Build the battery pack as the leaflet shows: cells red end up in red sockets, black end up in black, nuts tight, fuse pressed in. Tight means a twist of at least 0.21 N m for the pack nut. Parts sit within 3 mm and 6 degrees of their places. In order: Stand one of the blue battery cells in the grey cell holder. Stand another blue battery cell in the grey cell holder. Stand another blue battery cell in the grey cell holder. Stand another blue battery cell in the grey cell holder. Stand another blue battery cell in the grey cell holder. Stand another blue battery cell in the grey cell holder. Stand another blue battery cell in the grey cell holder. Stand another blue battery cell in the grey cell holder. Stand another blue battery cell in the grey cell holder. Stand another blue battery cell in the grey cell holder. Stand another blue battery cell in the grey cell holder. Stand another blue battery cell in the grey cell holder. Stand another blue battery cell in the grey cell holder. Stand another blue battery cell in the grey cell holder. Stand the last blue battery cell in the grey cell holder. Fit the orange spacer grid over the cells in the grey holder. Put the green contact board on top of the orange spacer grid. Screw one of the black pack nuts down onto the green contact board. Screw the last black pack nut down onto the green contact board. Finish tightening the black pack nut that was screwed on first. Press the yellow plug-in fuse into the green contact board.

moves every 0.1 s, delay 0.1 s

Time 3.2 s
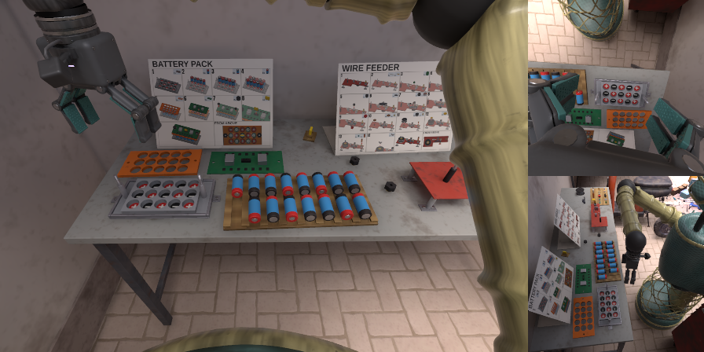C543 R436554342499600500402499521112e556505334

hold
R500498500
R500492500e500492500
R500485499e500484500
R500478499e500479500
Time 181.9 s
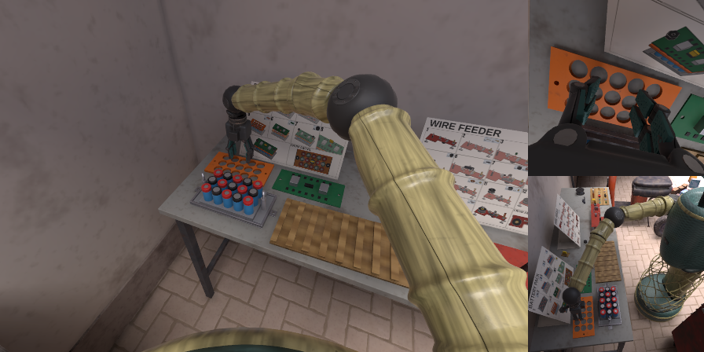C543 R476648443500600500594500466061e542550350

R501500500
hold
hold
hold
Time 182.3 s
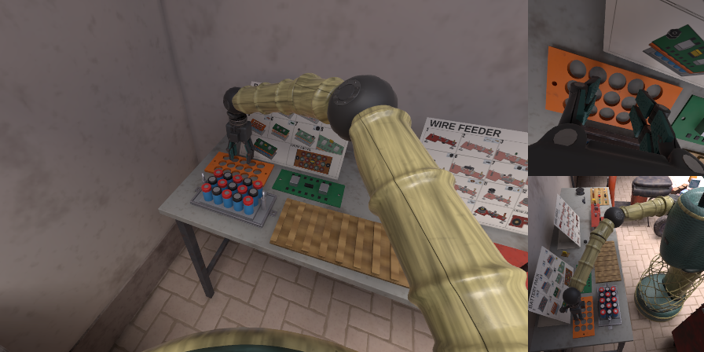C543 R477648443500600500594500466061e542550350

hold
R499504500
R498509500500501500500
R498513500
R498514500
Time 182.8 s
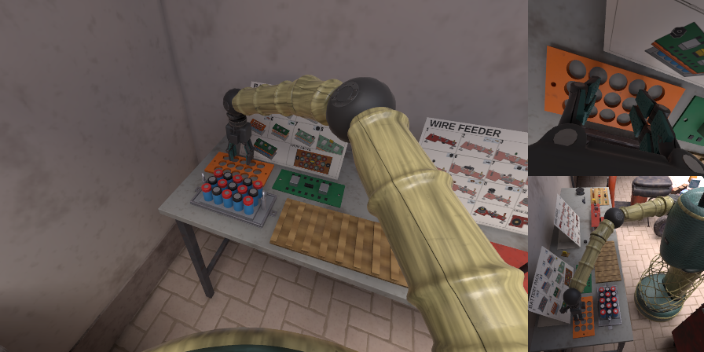C543 R476651443500600500594500465061e541552351

R499513500
R500510500
R500508500
R500506500
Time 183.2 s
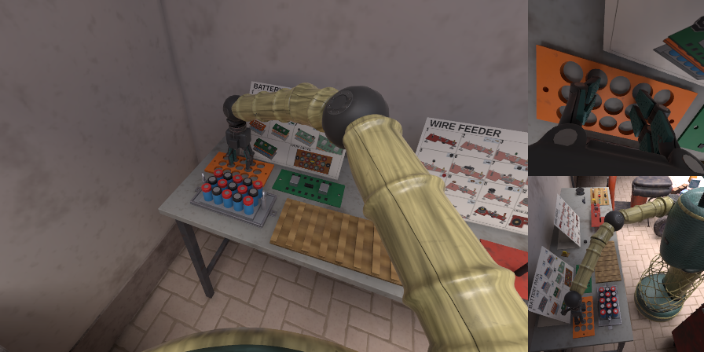C543 R476656443500600500594500465061e540556351

hold
hold
R500499499501500500464
hold
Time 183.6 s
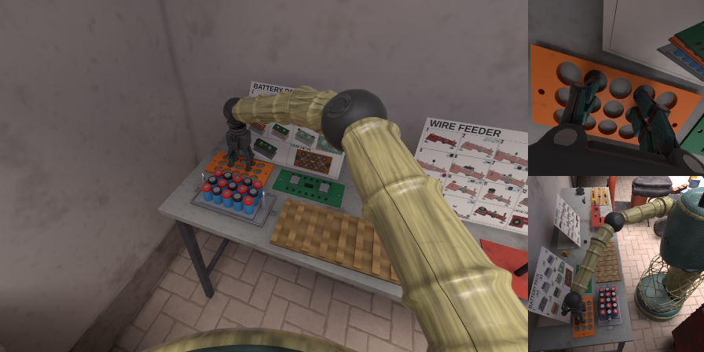C543 R476657443500600500594500465061e541556351

R500500500
hold
hold
hold
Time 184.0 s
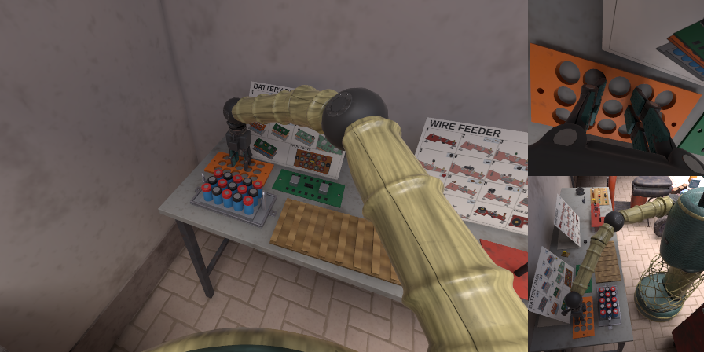C543 R476657443500600501594500465041e541556351

R500489500
R500477500
R500463500
R500455499e502472495
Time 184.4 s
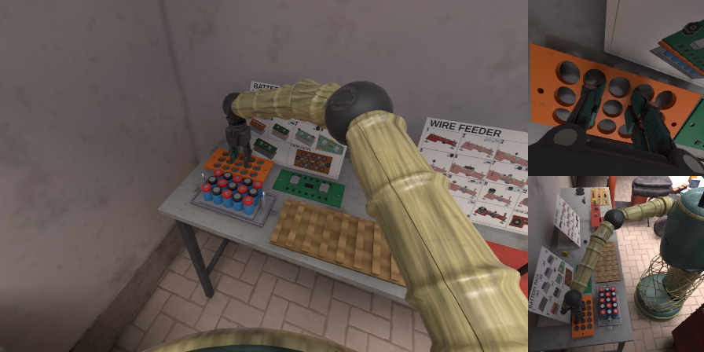C543 R476649443500600501594500465041e542550350

R500451496e504468494
R499450491499500500500e507466492
R500452480e513459490
R501458470499501500500e518455487
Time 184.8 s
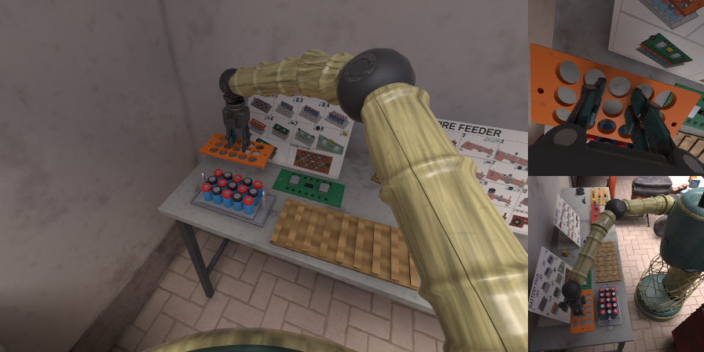C543 R476628438500600501594500465041e546534347

R500469459e520456485
R499482453499501500500e520460484
R499494450499501500500e518465485
R500503450e515472487
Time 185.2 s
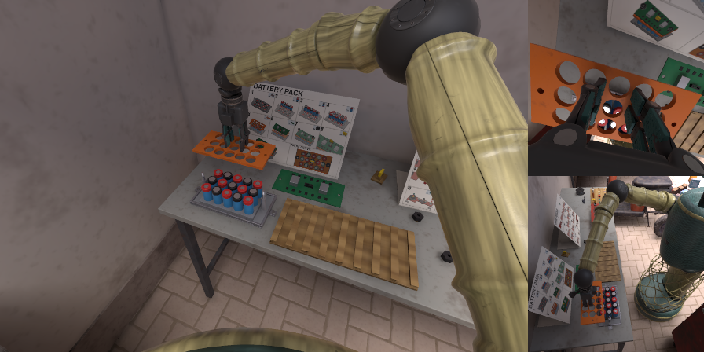C543 R475619419500600501593500464041e554516340

R501515454498501500500e510482491
R501523460
R500520472499501500500
R500510483
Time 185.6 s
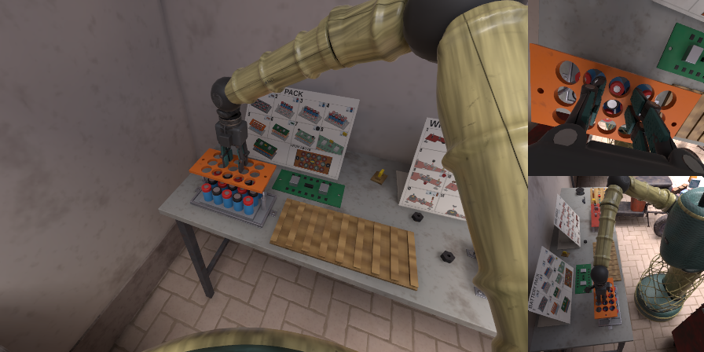C543 R475627402500600501593500462041e557510337

R500502491
hold
hold
hold
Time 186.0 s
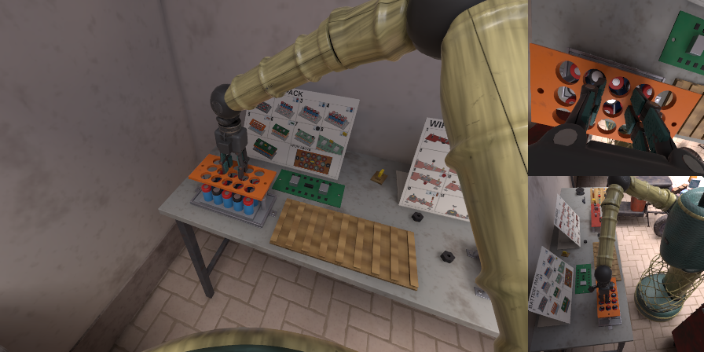C543 R475628400500600500593500462041e557509336

hold
hold
R499502499
R498505499
R497508498
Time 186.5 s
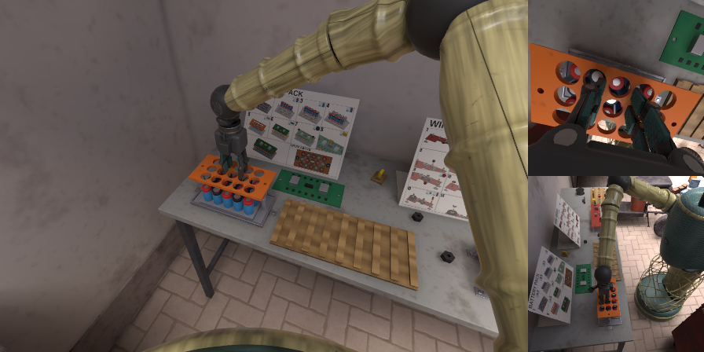C543 R475629400500600500593500462041e556510337

R496508498
R497506498
R499503499
R500502499
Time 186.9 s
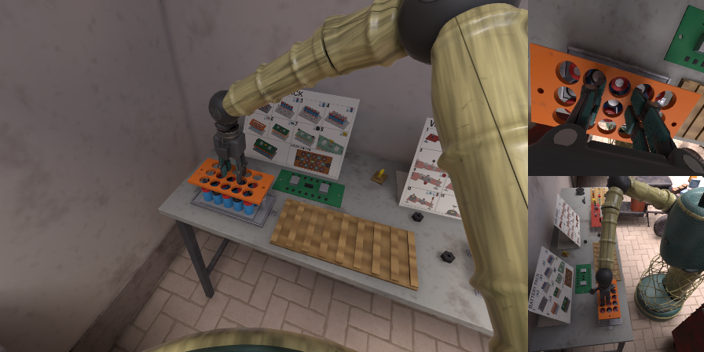C543 R474632400500600500593500462041e555511338

R500503499
R500503500
R500502500
hold
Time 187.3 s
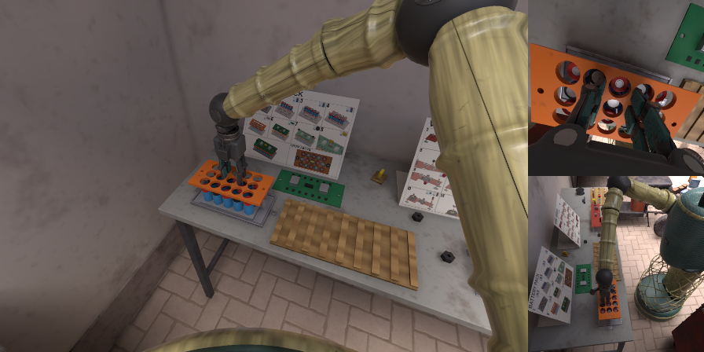C543 R474633399500600500592500462041e555512338

hold
hold
R500501500
R500504500
R500507500
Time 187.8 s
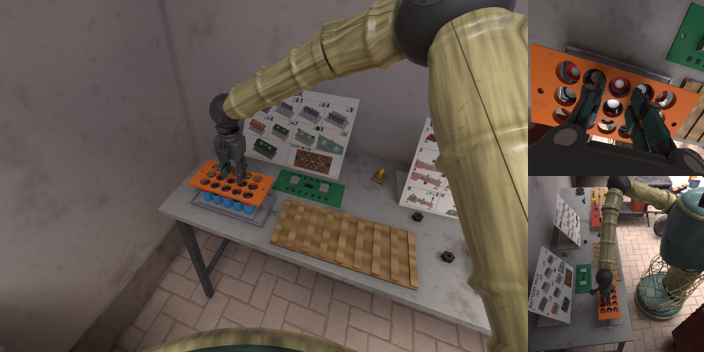C543 R474634400500600500592500462041e555512338

R499508500
R499506500
R500504500
hold
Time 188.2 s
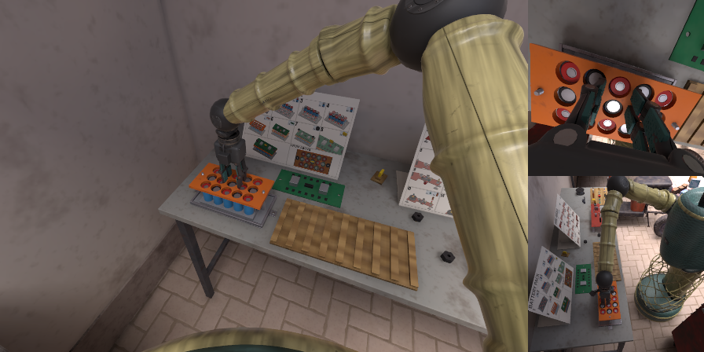C543 R474637400500600500593500462041e554514339

hold
R500502500500500500514
hold
hold
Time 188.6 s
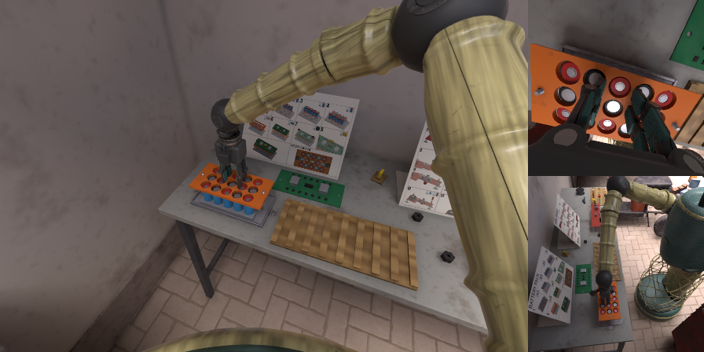C543 R474637400499600500592501462047e555514339

R499501500500500499500
R500498499
R500493499
R500482500
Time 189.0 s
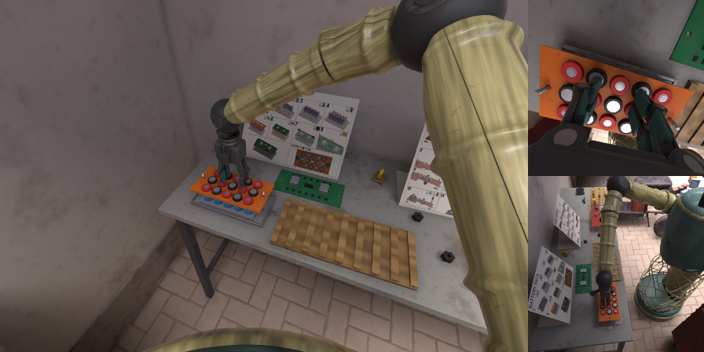C543 R474636399500600500592500462055e555514339

R500470500
R500463500
R500461500
R500467500e503484490
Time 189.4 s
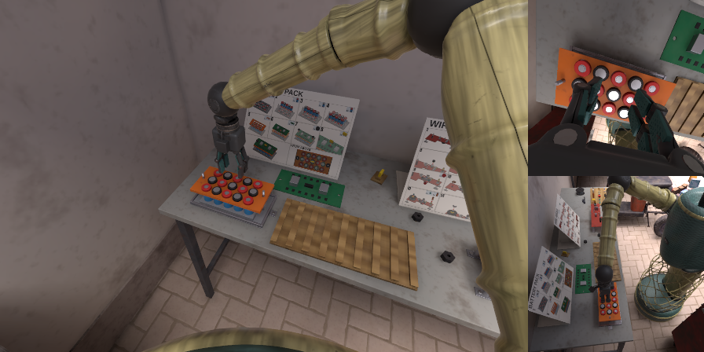C543 R474621399500600500593500462055e558506335

R500478500e501489493
R499488500e500495497
hold
hold
